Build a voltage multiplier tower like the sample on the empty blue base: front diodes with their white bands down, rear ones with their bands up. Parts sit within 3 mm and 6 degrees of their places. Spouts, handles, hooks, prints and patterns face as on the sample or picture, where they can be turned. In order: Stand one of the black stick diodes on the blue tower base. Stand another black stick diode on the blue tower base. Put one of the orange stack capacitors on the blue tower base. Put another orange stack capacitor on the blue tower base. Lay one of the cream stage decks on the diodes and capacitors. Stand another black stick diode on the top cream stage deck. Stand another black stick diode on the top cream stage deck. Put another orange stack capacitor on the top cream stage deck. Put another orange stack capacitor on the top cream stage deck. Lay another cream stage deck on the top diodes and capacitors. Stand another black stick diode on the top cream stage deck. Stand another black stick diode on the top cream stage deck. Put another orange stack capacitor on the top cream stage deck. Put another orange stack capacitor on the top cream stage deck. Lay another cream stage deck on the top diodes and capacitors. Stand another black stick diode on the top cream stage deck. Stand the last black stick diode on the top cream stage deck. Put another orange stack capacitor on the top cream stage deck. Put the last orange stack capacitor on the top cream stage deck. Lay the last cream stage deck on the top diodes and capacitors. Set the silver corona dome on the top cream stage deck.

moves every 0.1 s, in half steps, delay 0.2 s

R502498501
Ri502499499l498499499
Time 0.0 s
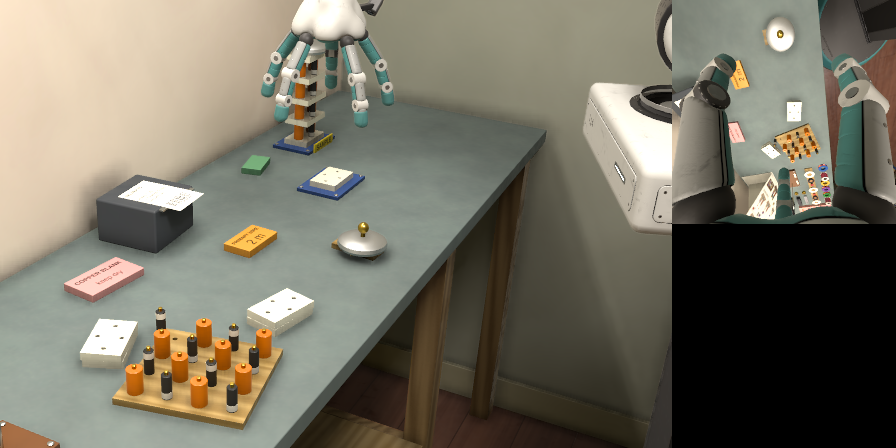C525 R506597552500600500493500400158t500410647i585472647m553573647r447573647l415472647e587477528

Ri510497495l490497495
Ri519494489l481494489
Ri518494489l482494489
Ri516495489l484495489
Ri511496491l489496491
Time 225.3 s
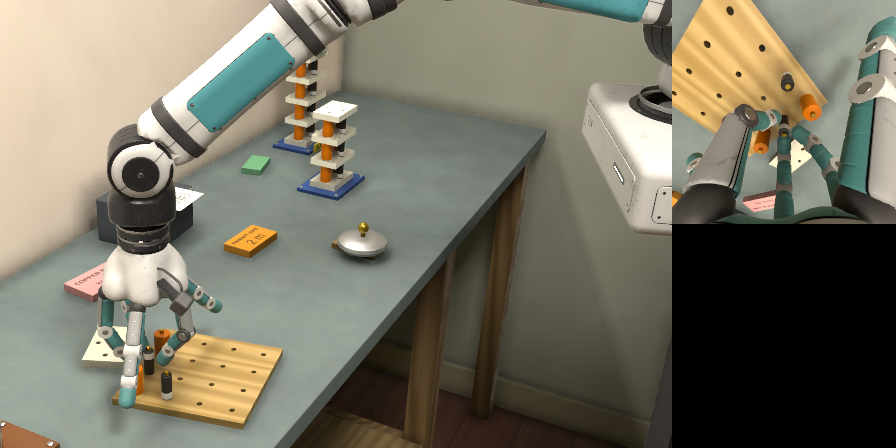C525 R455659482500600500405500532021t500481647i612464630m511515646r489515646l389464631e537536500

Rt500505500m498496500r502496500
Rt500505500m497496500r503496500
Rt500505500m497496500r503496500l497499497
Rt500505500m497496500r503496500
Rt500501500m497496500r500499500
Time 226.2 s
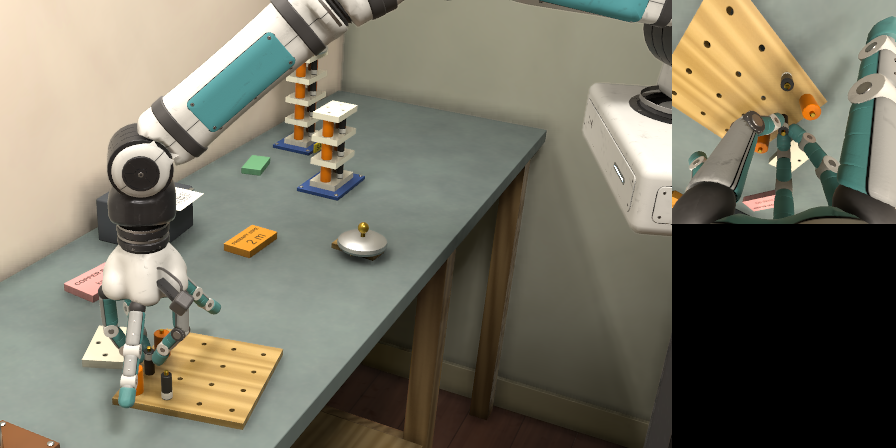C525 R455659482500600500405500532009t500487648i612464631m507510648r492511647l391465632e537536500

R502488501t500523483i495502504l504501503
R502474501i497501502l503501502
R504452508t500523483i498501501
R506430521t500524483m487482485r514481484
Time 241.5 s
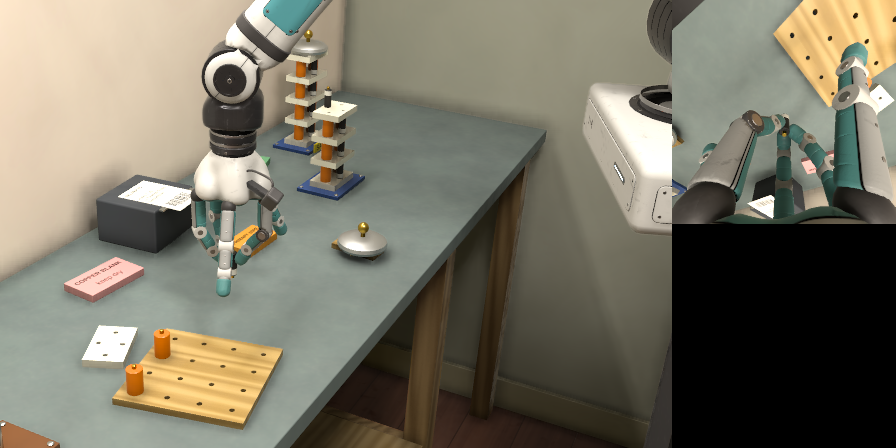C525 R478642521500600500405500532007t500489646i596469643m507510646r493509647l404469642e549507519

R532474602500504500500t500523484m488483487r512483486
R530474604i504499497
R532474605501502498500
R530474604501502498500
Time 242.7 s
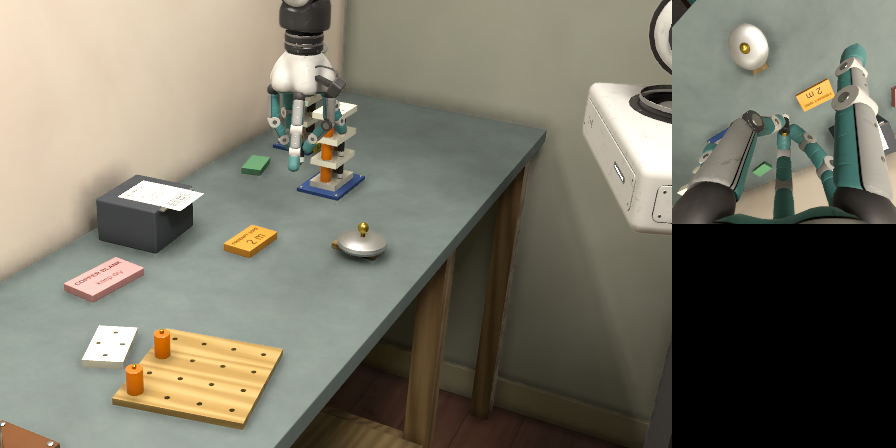C525 R498626589500600499407501537006t500489646i595470643m507509646r494509647l404469642e564497550

R530474601500504500500t500526480m486480483r514480482
R532476602500504500500
R532476602m487480484
R532476602503502500500t500526481
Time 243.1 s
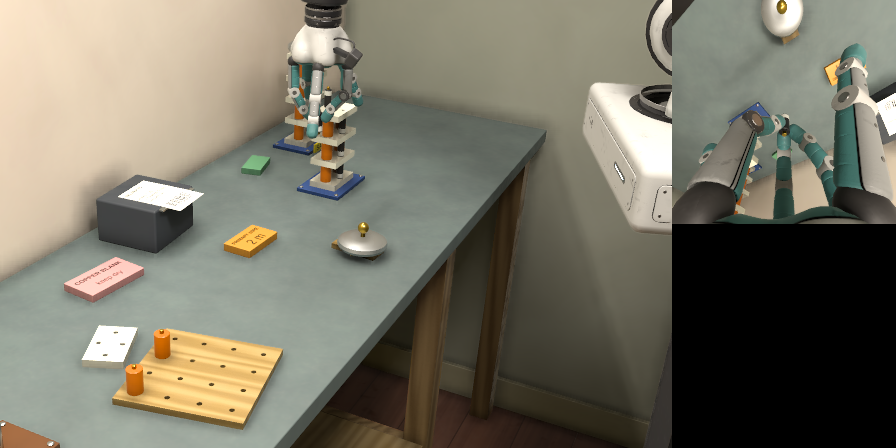C525 R504621611500600499408501539006t500489646i595470643m507509646r494509646l404469642e569499559

R530480601
R528488594500504500500
R527496583
R519506555
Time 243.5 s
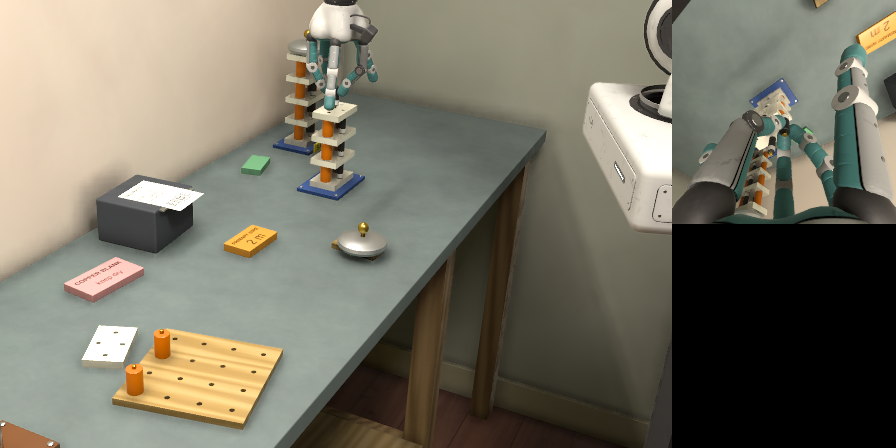C525 R511617634500600500409500540006t500489646i595470643m507509646r494509646l404469642e572503568

R511514527
R504510508t501527480m486479483r515480482
hold
hold
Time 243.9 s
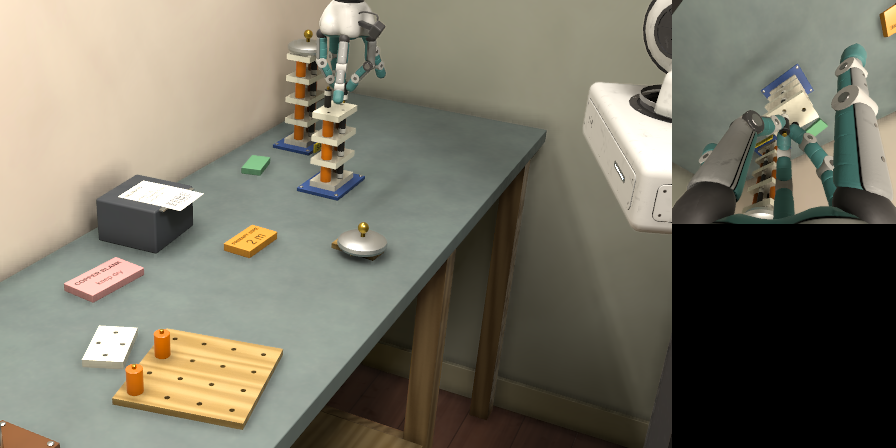C525 R514619644500600499409501541006t500489646i595470643m507509646r494509646l404469642e573509575

hold
R501498498
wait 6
R502498494
hold
R501496496
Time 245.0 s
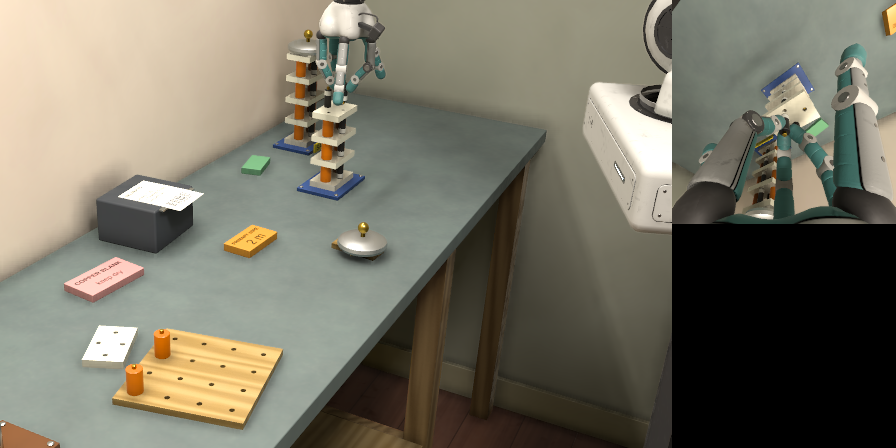C525 R514619645500600499409501542006t500489646i595470643m507509646r494509646l404469642e573510575

hold
hold
R503502497502500501500
R504508498502500504500
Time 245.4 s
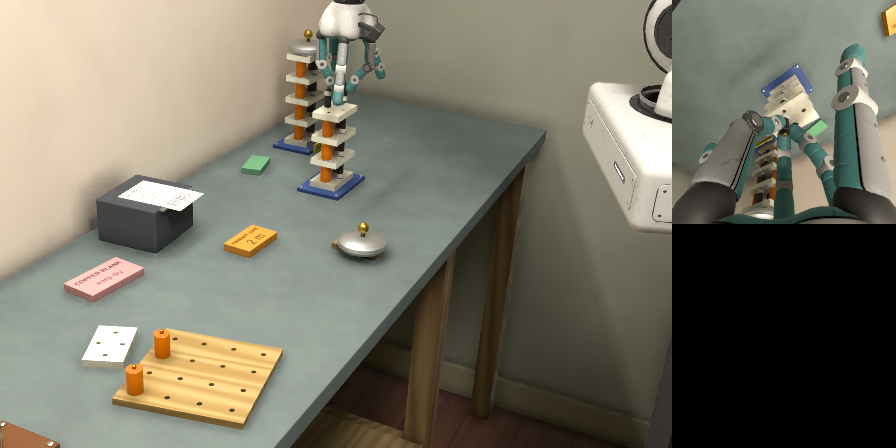C525 R514619644500600499409501542006t500489646i595470643m507509646r494509646l404469642e573510575

R503510500
R501510498
R501508498
R501506498
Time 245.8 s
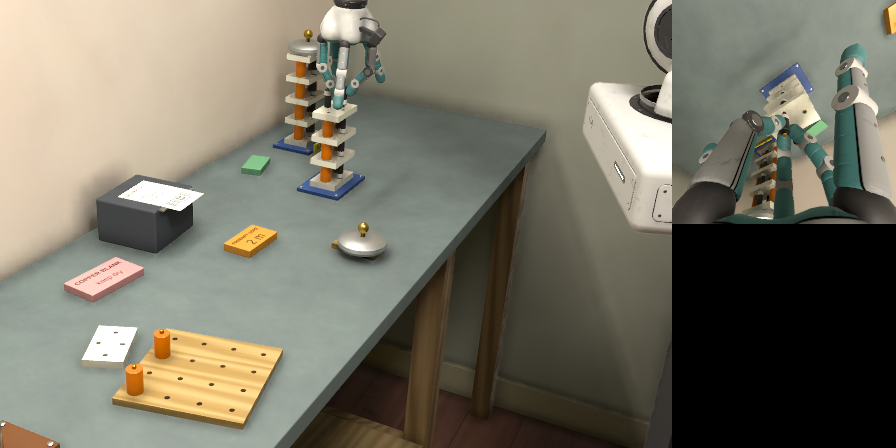C525 R514621644499600500409499542006t500489646i595470643m507509646r494509646l404469642e573509575

R503504497
R503504497
R503508497
R503510497
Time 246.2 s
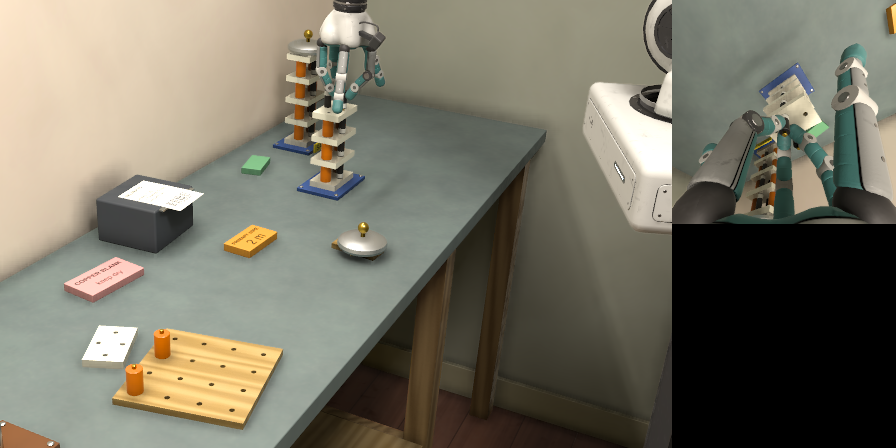C525 R514623644499600500409499542006t500489646i595470643m507509646r494509646l404469642e573510576

R503508497
R503510497
R504512495
R504514495t501526480m486478482
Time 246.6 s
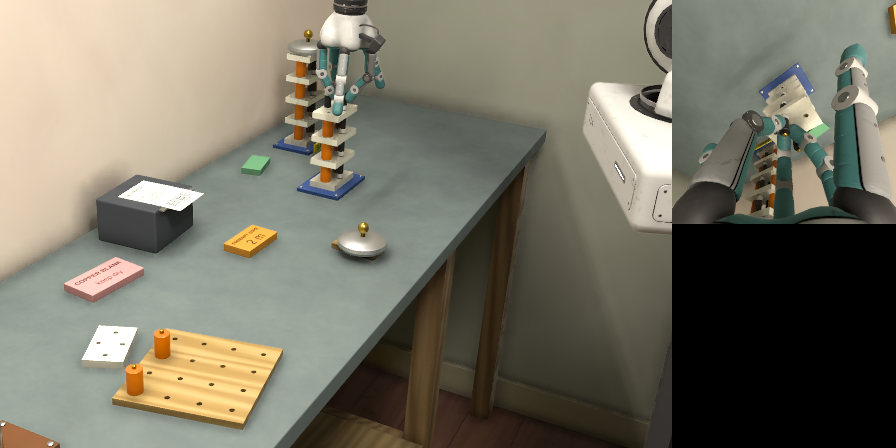C525 R514624644498600500409498542006t500489646i595470643m507509646r494509646l404469642e572511576

hold
Rt501526480
Rt501526480
Rt501526480
Rt501526480
R503506497t501526480
R501500498t501521486i504498497m489483487r511484487
R501500498t500507496i501499499m496494496r504494496
Rt500499500i501500500m500501500r500501500
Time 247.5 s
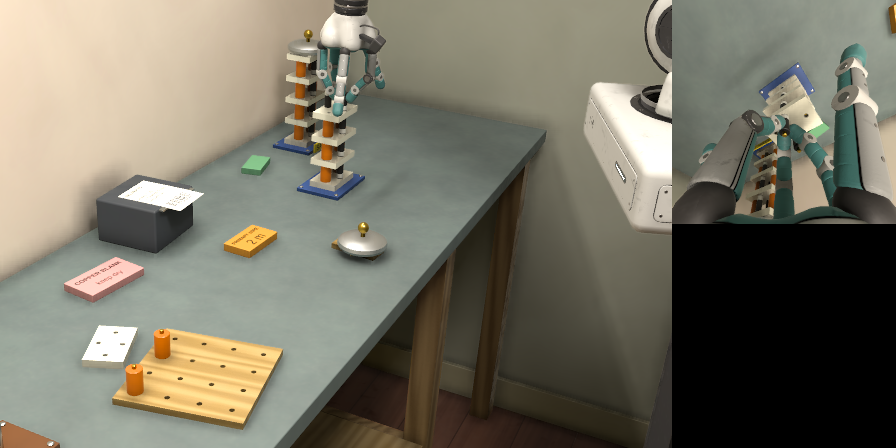C525 R514624644498600501409498542006t500489646i595470643m507509646r494509646l404469642e572511576

R503500497
Ri502500499m500501500r500500499
Rt500500499m500500499r500500499
Rt500497500i503499498m502502500r498503500l497499498
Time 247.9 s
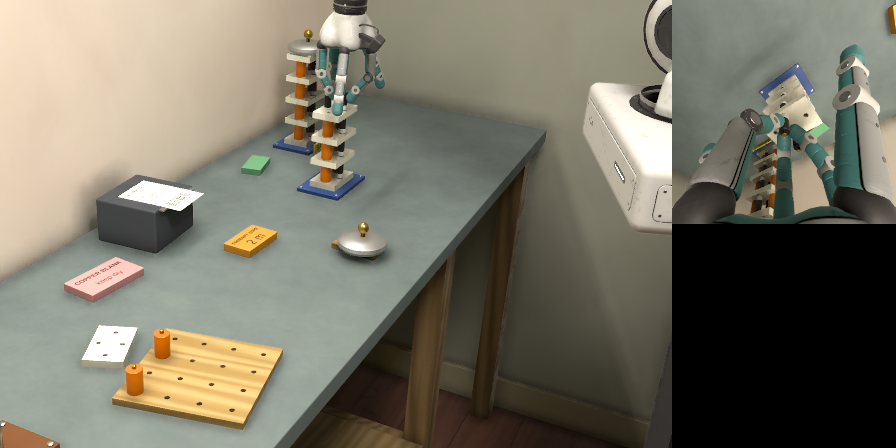C525 R514624644499600500409499542010t500487646i594470644m508511647r493510647l404469642e572511576

Rt500494500i508497495m503504500r496506500l493498495
Rt500494500i506498496m503505500l489496491
Rt500497500i510496492m502503500r498503500l488496491
R501494498i507497495l490497492
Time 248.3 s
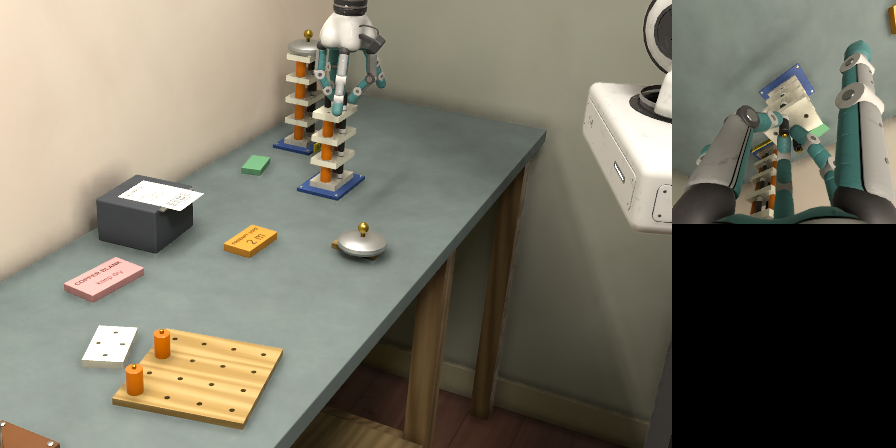C525 R514624644499600500409499542018t500482646i599468641m510513646r490514646l400467640e572511576

R501480498l494498495
R501464496t500498500i504499497m502502500r498502500l497499497
R497456482500502500500t500497500i506498494m502503500r498503500
R491456461i506498494
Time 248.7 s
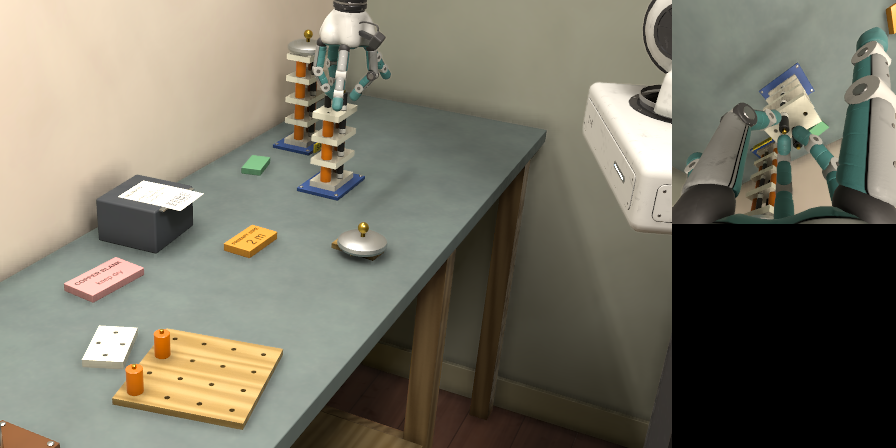C525 R514622644499600500409499542022t500481646i606465635m511515646r489515646l389464631e573510576

R478470432500504500500
R469486409
R467502396500504500500
R465510395500504500500
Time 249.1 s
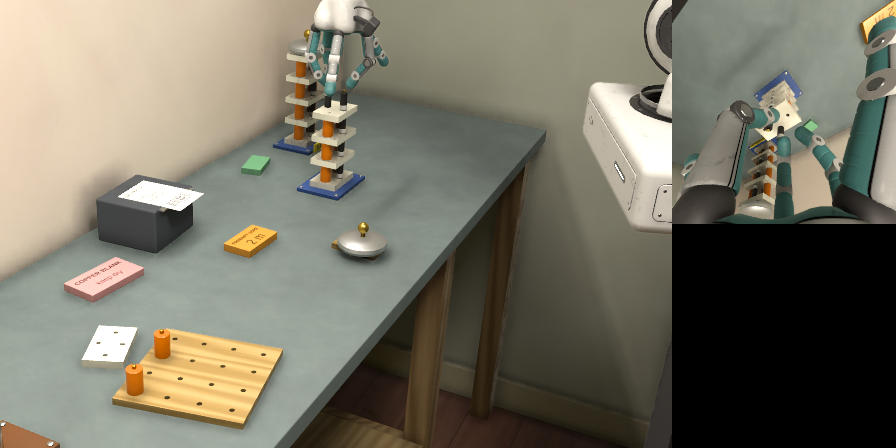C525 R511614634499600500410499544028t500478646i612464630m513518646r487518646l388463629e573503570

R465516395500504500500
R467518396500504500500
R467518396500504500500
R467520396497506500500
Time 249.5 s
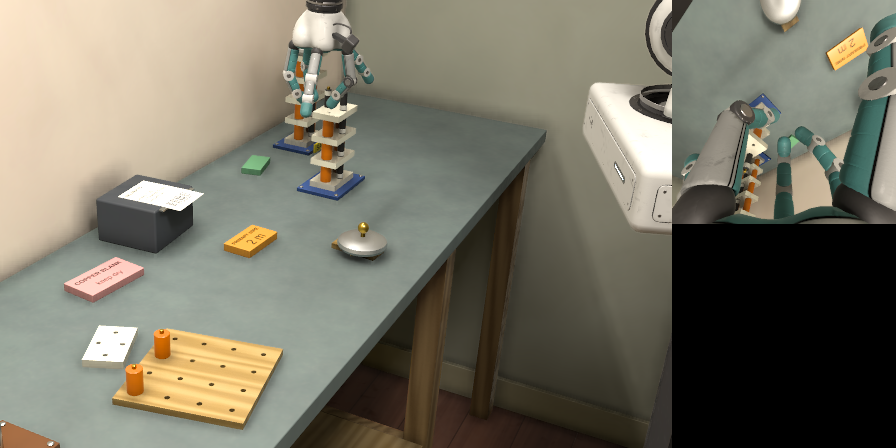C525 R502617611499600501411499546029t500478646i613463629m513518646r487518646l388463629e570498560

R467520396
R466520398500504500500
R466520398500504500500
R466520398499504502500
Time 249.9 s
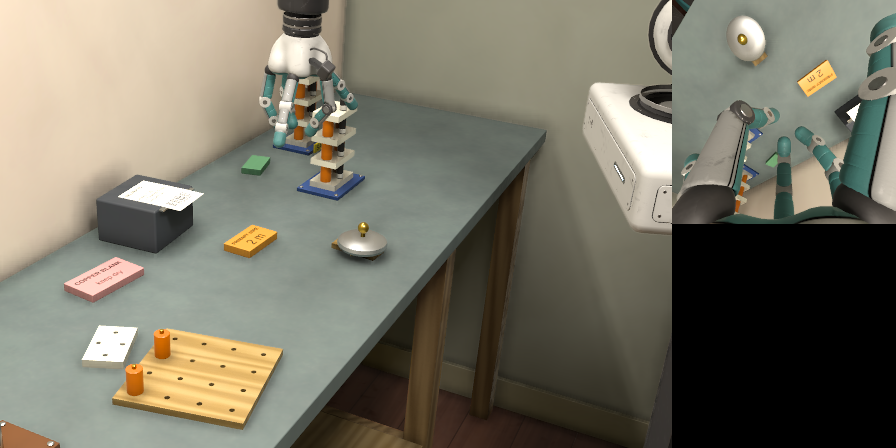C525 R494622589499600500413499549029t500478646i613463629m513518646r487518646l388463629e566496551

R467520396499504502500
R467520396500504500500
R467520399500504500500
R467520399499504502500
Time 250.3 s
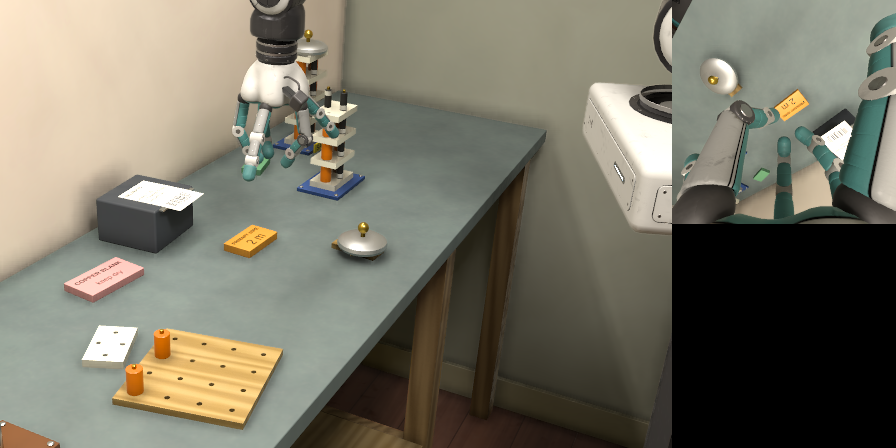C525 R486627566499600501415499552029t500478646i613463629m513518646r487518646l388463629e561497541

R467520399497504500500
R467520399498506499500
R466520398
R466520398499504502500
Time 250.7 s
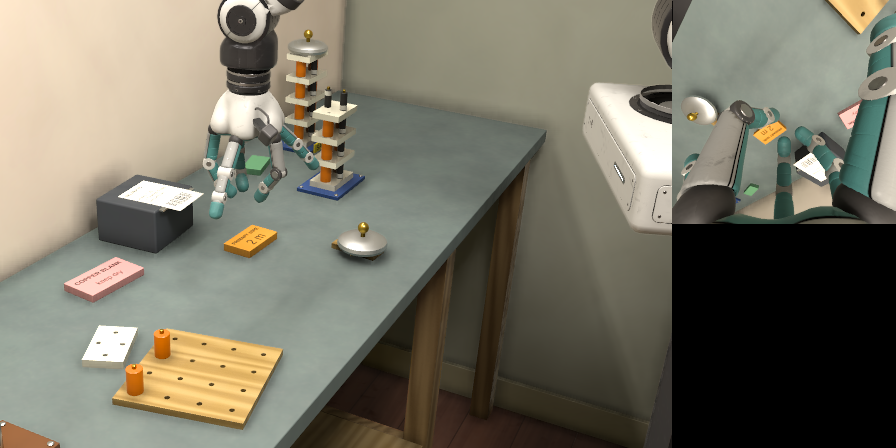C525 R478632544500600501417499555029t500478646i613463629m513518646r487518646l388463629e555500532

R467520399499504502500
R466520401499504502500
R466518401499504502500
R467520399499504502500
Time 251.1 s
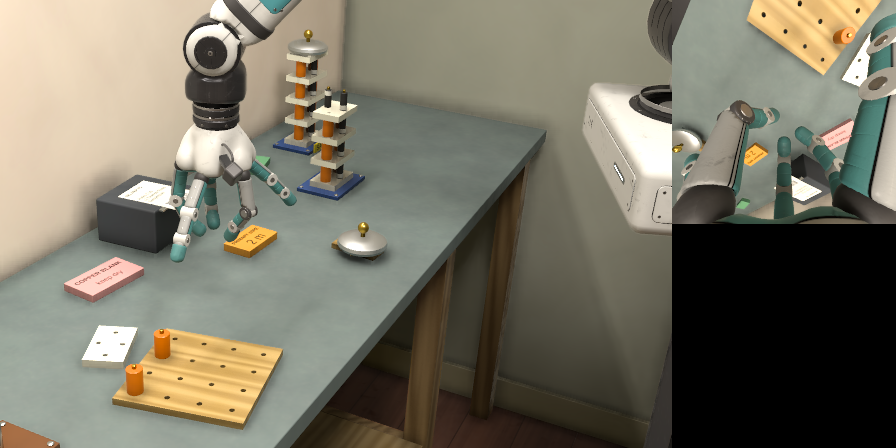C525 R470636522500600501419500558029t500478646i613463629m513518646r487518646l388463629e549506521

R467520399500504500500
R466520401500504500500
R466520401499504502500
R467522402499506502500
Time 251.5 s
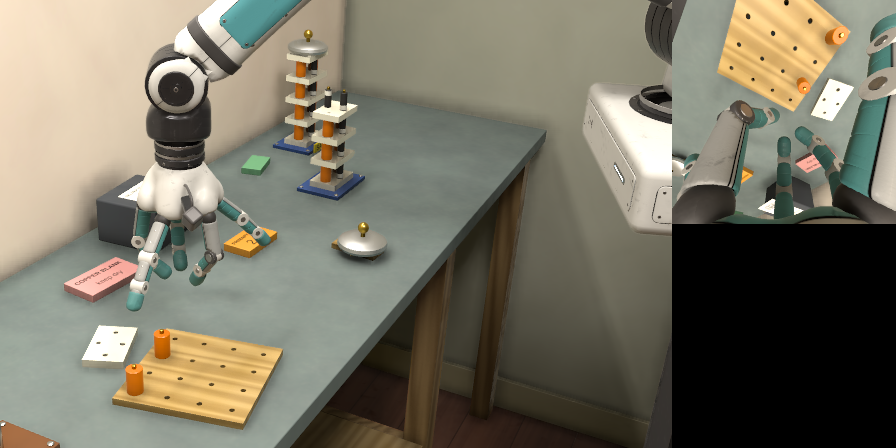C525 R462641499500600501420499561029t500478646i613463629m513518646r487518646l388463629e543515510

R469522409
R473522420497502500500
R483520446497502500500
R492516472499502502500
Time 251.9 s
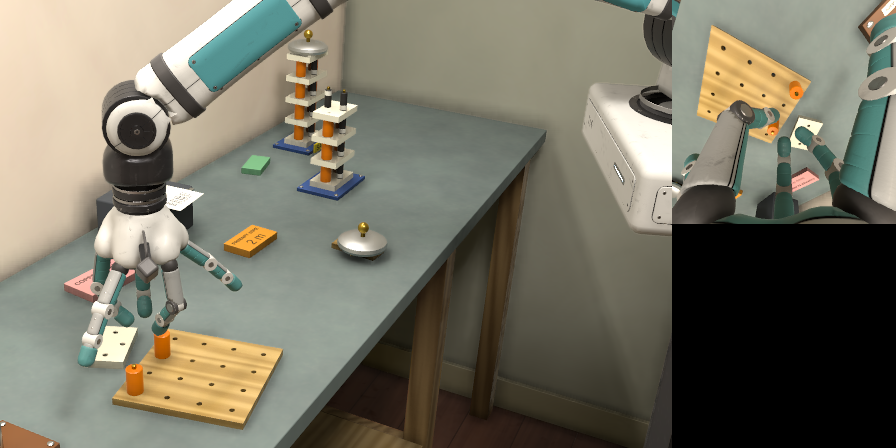C525 R455646478500600501422500563029t500478646i613463629m513518646r487518646l388463629e539528500

R498508490
hold
hold
hold
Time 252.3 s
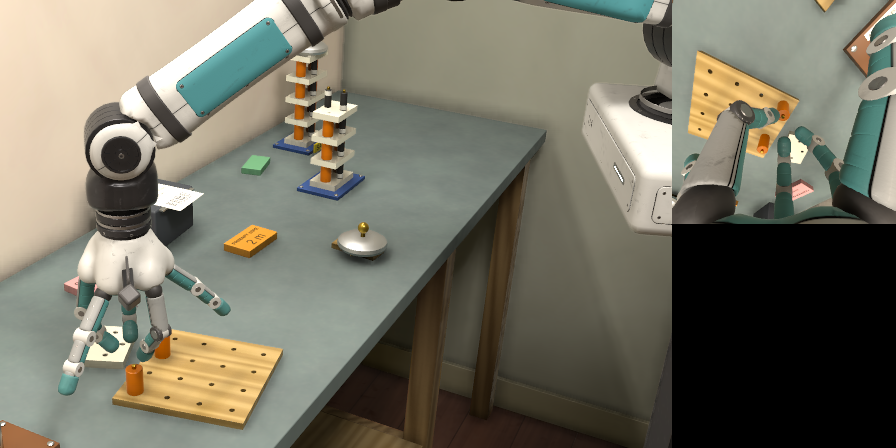C525 R452650472500600501423500564029t500478646i613463629m513518646r487518646l388463629e538536496

hold
hold
R502498504
hold
R502498504
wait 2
R503508503
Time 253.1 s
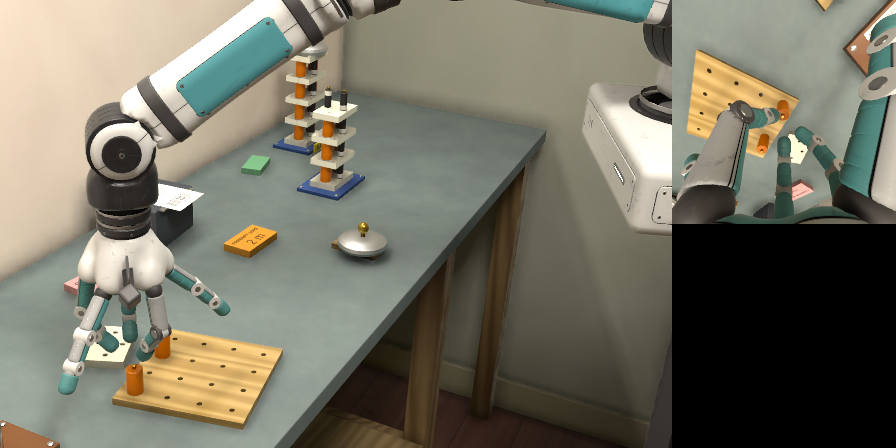C525 R452650473500600500423500564029t500478646i613463629m513518646r487518646l388463629e538536496

R503520503
R503532503
R503536503
R504532501
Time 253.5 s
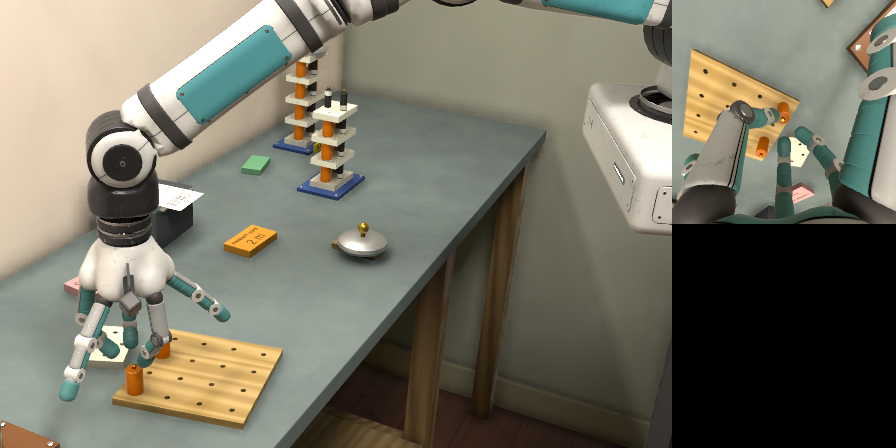C525 R452653473500600500423500564029t500478646i613463629m513518646r487518646l388463629e537537496

R502520501
R502508501
hold
hold
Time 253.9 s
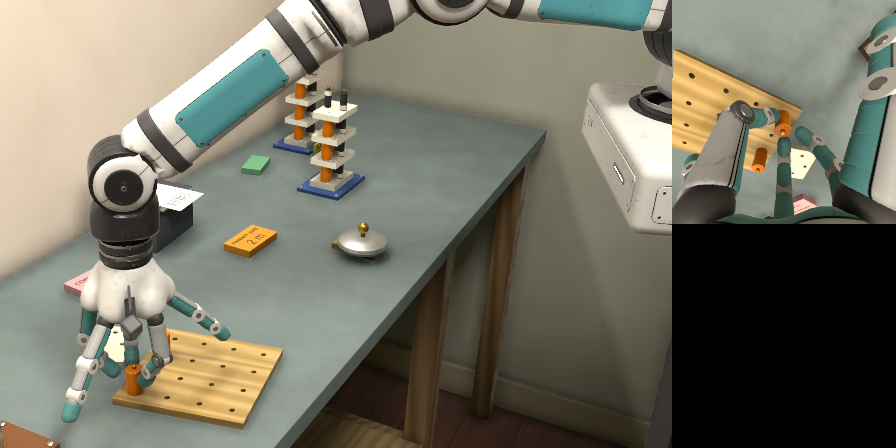C525 R452659473500600500423500564029t500478646i613463629m513518646r487518646l388463629e536542496

Rt500501500m500499500r500499500
Rt500504500m497496500r502496500
Rt500508500m495494500r505494500
Rt500504500m497497500r503496500
Rt500504500m497496500r503496500
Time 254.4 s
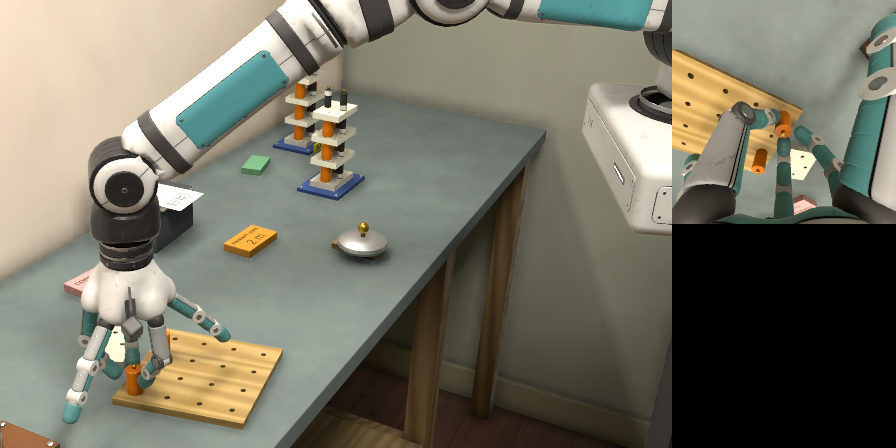C525 R453660473500600500423500564024t500480646i613463629m512516646r488516646l388463629e536542496

Rt500504498i500500501m498496498r502497498
Rt500515491i498501502m492489492r508489492l504501504
Rt500524483i494502505m487482486r513483486l506502505
R502496501t500524483i494502505m487482486r513483486l506502505
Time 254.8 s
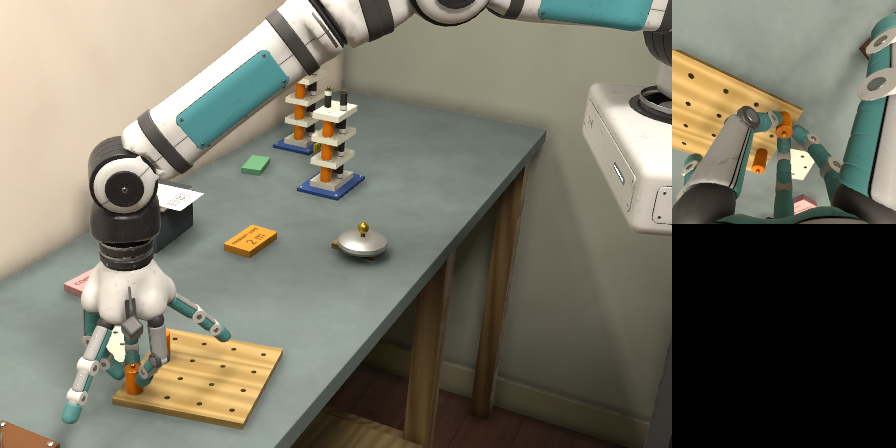C525 R453659473500600500423500564016t500484647i613463629m510513647r491513646l388463629e536542496

R503480503t500524483i494502505r513482486l506502505
R503464505t500524483i494502505m486481485l506502505
R511448525t500525482i494502505m486480484r513481485l506502504
R517438548i494502504l506502504
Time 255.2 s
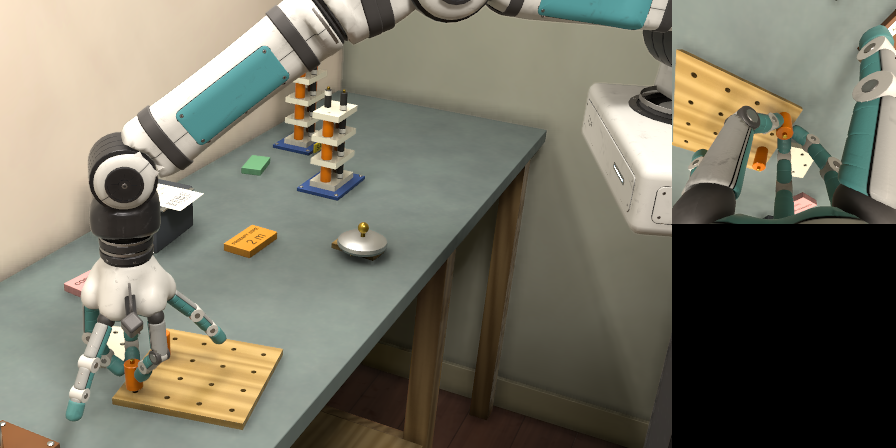C525 R453657473500600500423500564014t500485645i606466635m509513646r491512645l395466636e537541496

R523438572i494502504l506502504
R530448588i493502504l507502504
R534456596i493502504
R535462598i493502504
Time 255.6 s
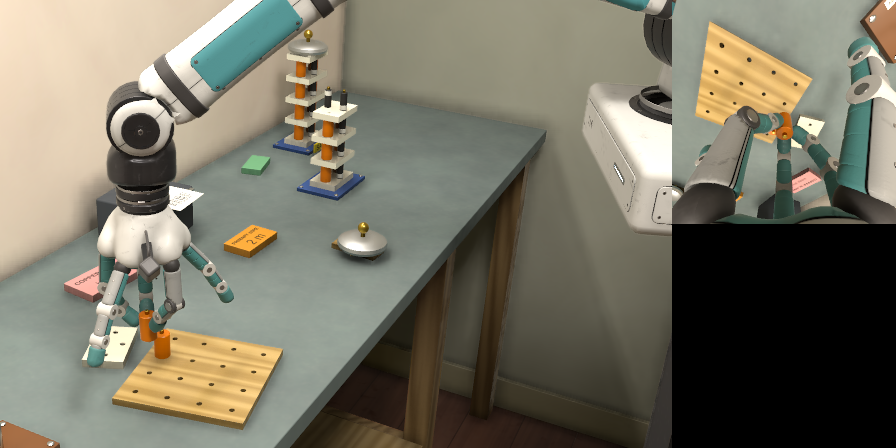C525 R456645484499600500423499564014t500485645i599468640m509513646r491512645l402468641e539527501

R534466599i494502503l504501502
R534468599
R534468599l504501502
R534468599
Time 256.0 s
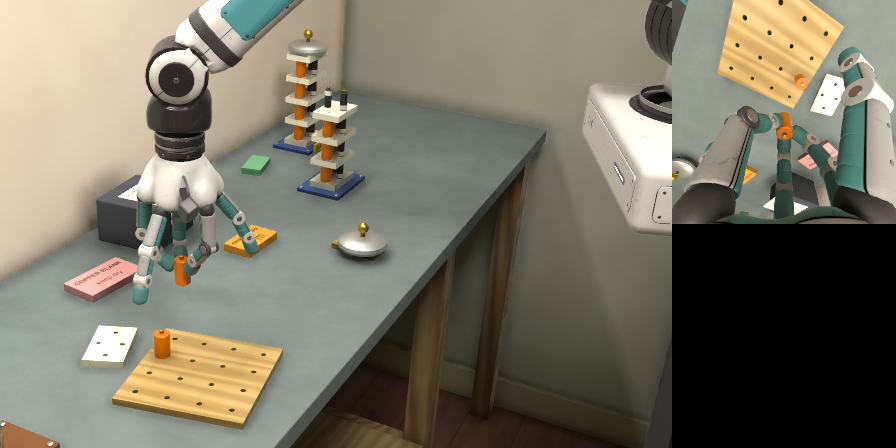C525 R464638506499600500423500564014t500485645i591470644m509513646r491512645l408470644e544514511

R534470599
R536470601
R534468602
R533468601
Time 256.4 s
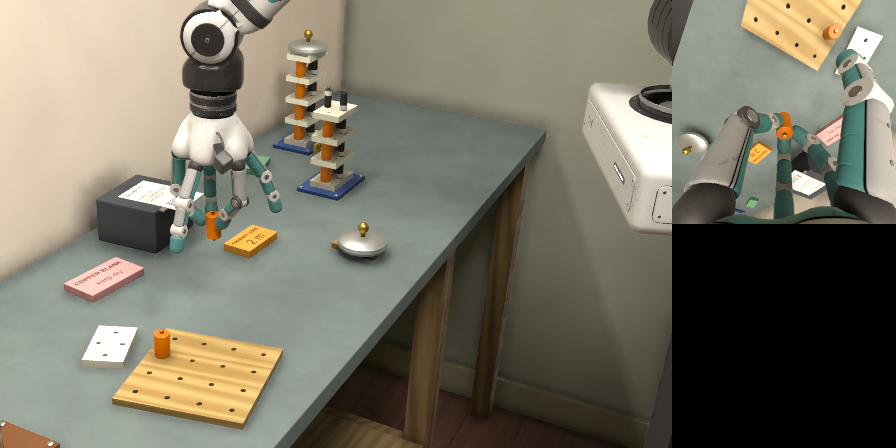C525 R471631527499600500423500564014t500485645i590471645m509513646r491512645l411471645e550505521

R534470599
R534470599
R534470599
R534470599
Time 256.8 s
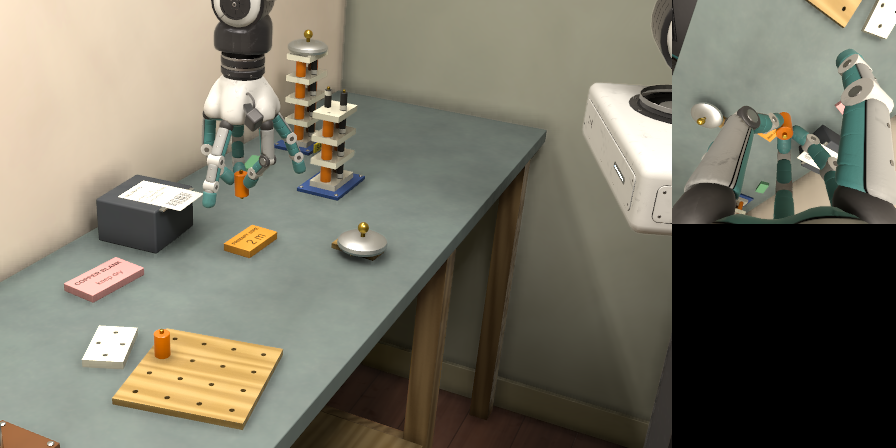C525 R479625549500600500423500564014t500485645i590471645m509513646r491512645l411471645e556499531

R536470601
R534468599
R534468599
R534470599m487479483
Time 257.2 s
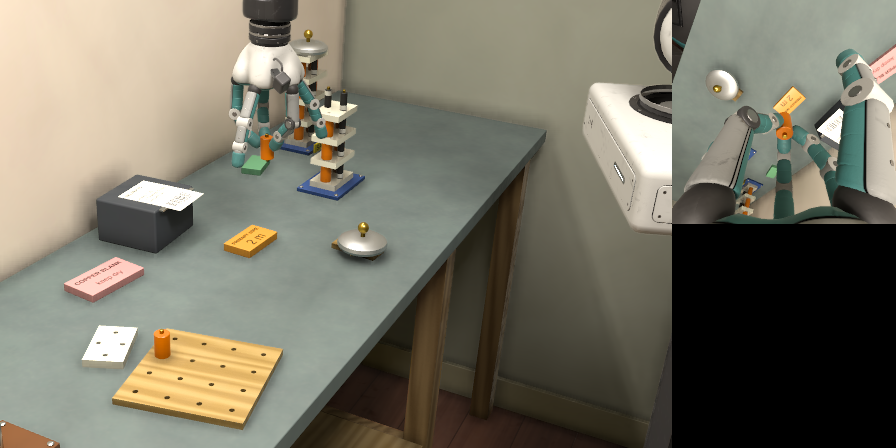C525 R486619570500600500423500564014t500485645i590471645m509513646r491512645l411471645e562495540

R534470599
R533470598
R535470598
R535470598
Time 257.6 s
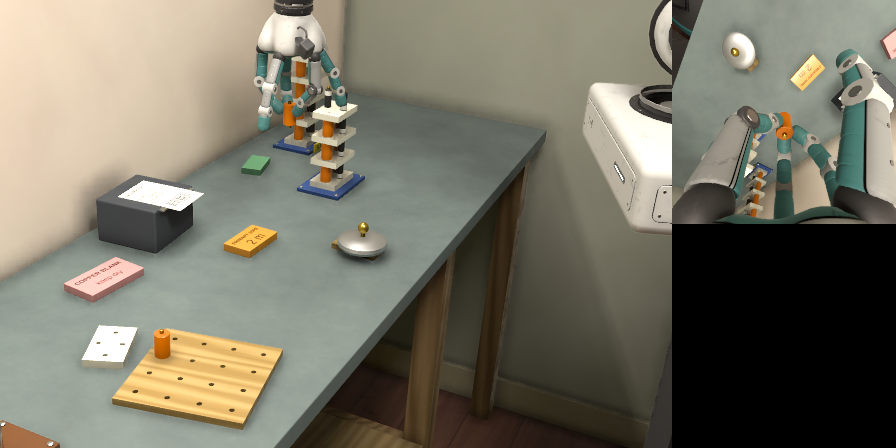C525 R493612592500600500423500564014t500485645i590471645m509513646r491512645l411471645e567494548

R533468598
R534468596
R535470598
R535474598
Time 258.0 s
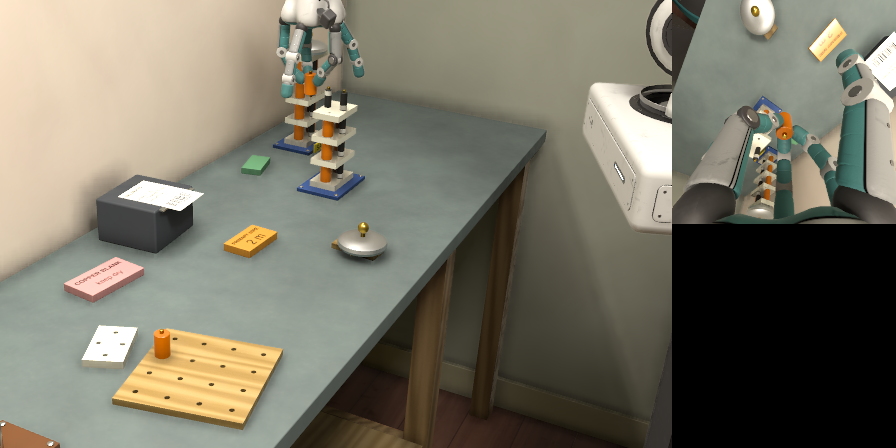C525 R500606614500600500423500564014t500485645i590471645m509512646r491512645l411471645e571495557

R534482599
R534494599
R532516592
R530538580
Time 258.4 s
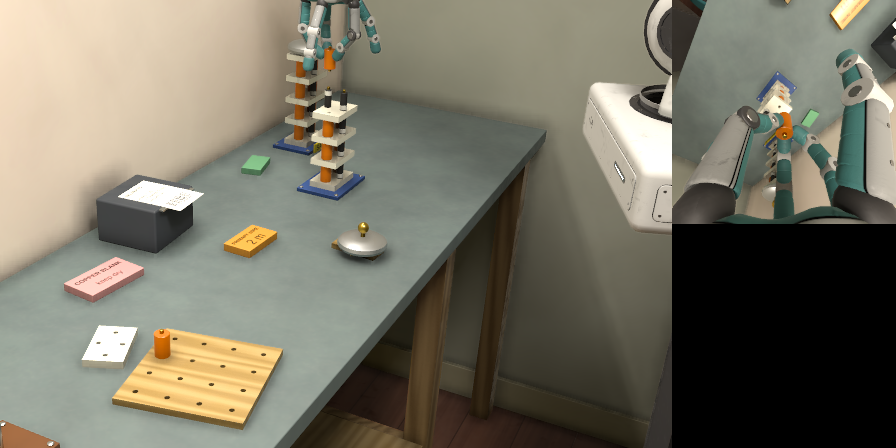C525 R508602635500600500423500564014t500485645i590471645m509512646r491512645l411471645e574500566

R521560556
R513570534
R507558514
R503538503
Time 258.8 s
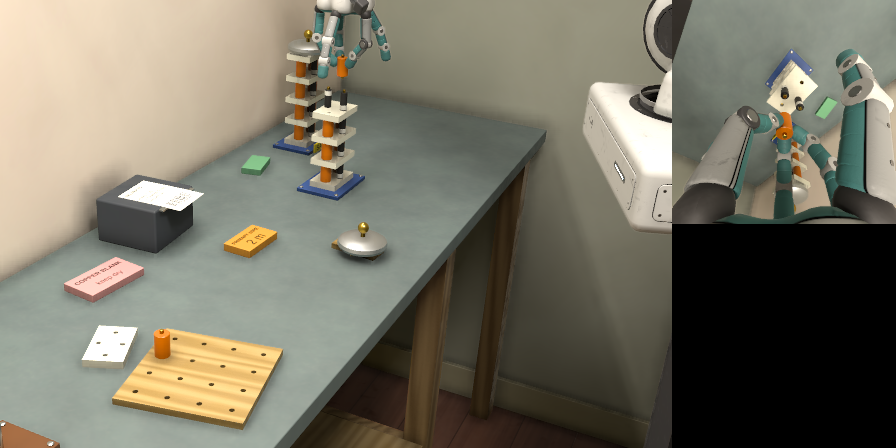C525 R513612651500600500423500564014t500485645i590471645m509513646r491512645l411471645e573510576

R501516498
hold
hold
hold
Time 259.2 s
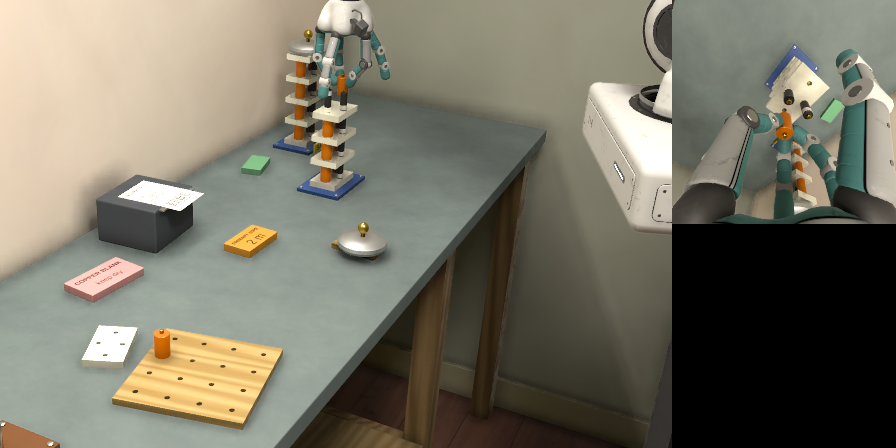C525 R514619653500600500423500564014t500485645i590471645m509512646r491512645l411471645e572515579

hold
R502498494
hold
R502496494
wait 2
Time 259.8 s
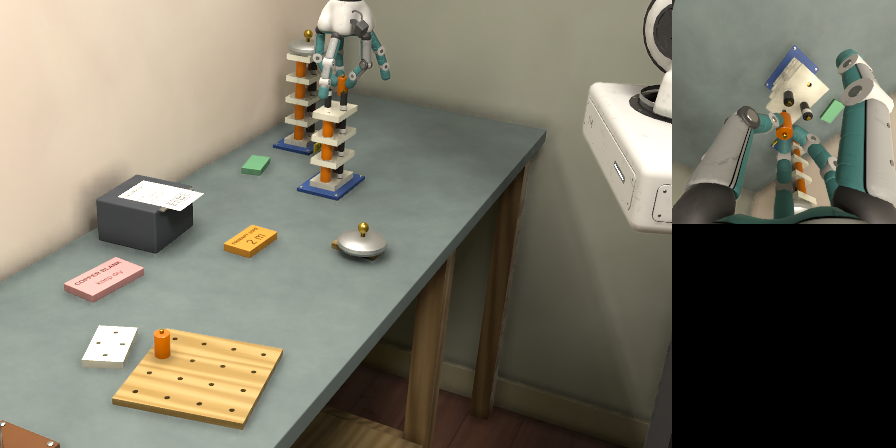C525 R514619652500600500423500564014t500485645i590471645m509512646r491512645l411471645e572515579

R501498498
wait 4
R503502497502500504500
R503508497504500508500
R504510498
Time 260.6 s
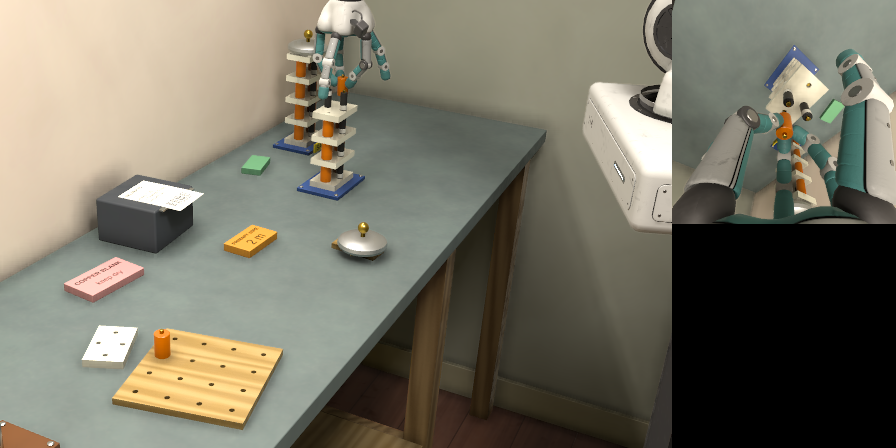C525 R514619652500600500423500564014t500485645i590471645m509512646r491512645l411471645e572515579

R504510498
R501510498
R501506498502500501500
R503504497
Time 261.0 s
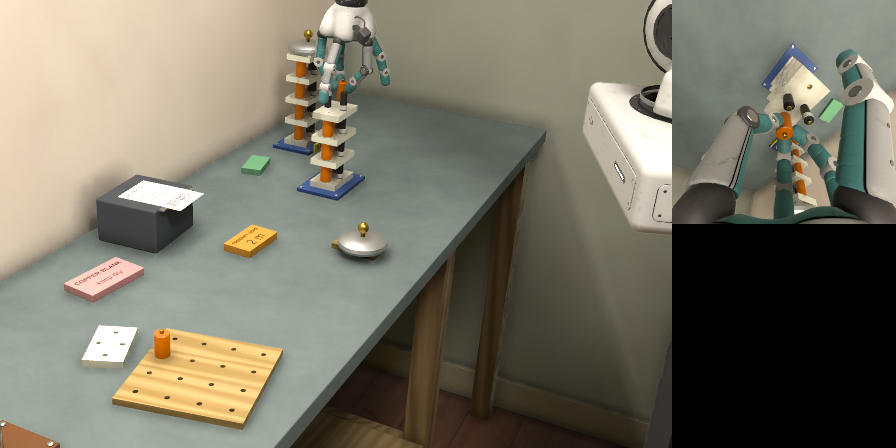C525 R514622652496600502423496564014t500485645i590471645m509512646r491512645l411471645e573514579

R503506497
R503508497
R503510497
R503514497
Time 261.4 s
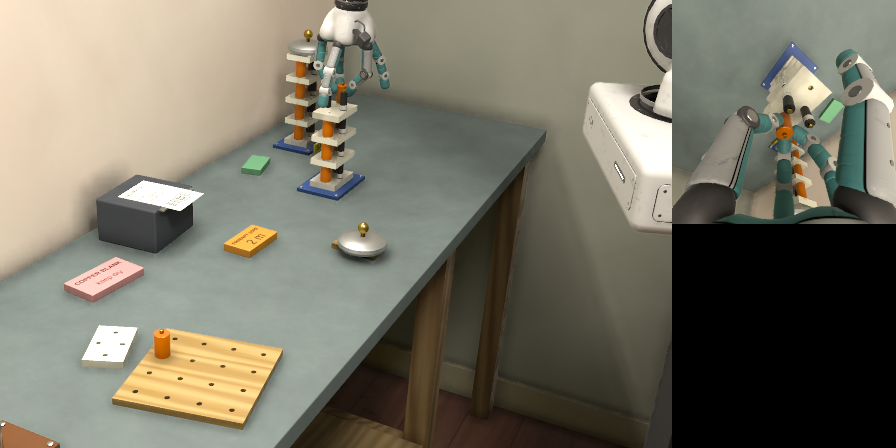C525 R514623652496600503423495564014t500485645i590471645m509512645r491512645l411471645e573514579

R504514495
R504516495
R504520495
R504522495
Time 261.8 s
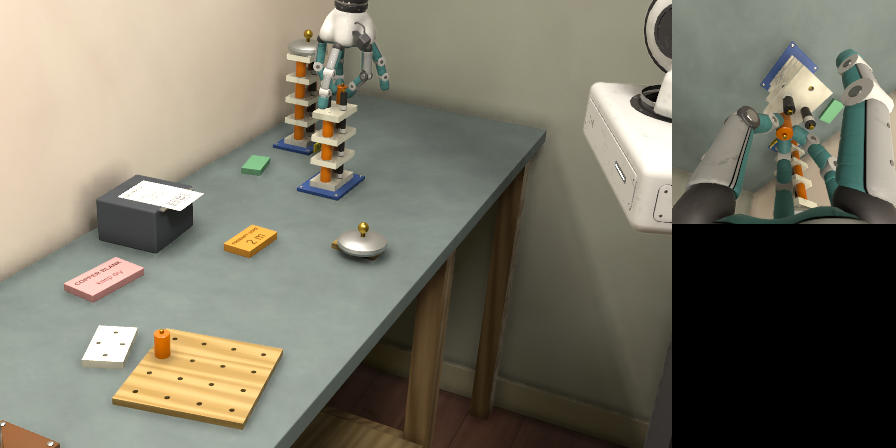C525 R514624652496600503423495564013t500486645i590471645m509512645r492512645l411471645e573514579

R504524495
R504526495m486481485r513481485
R504528495
hold
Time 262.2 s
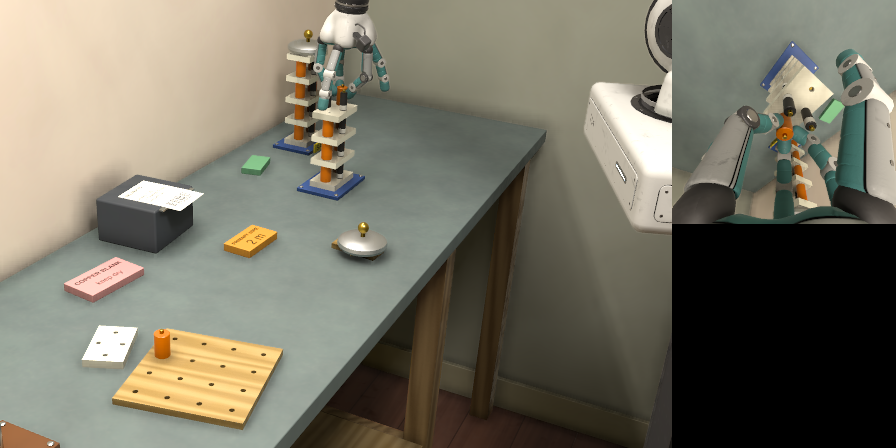C525 R514624652495600503423494564013t500486645i590471645m509512645r492512645l411471645e573515579

R505528494
hold
hold
R503512497
R501498498t500519488m489484489r510485489
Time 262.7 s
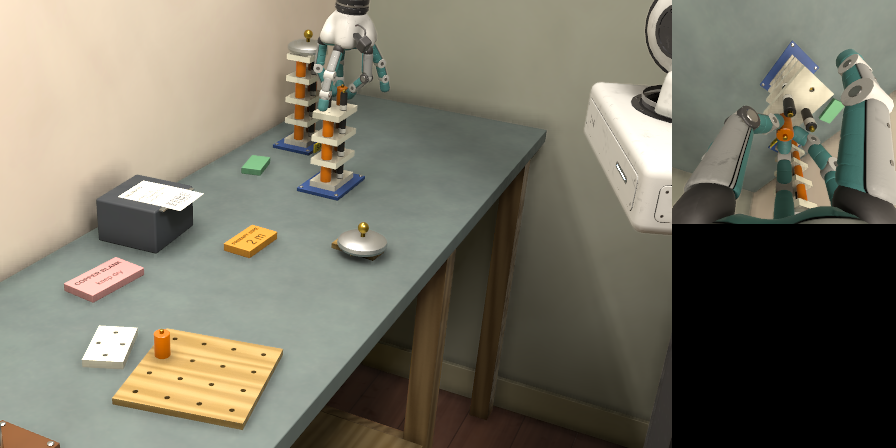C525 R514625652495600503423494564014t500486644i590471645m509513645r492513645l411471645e573515579

R501498498t500507496m496494497r504495497
Rt500500499m499500500r501500500
Rm500501500r500501500
Rt500500499
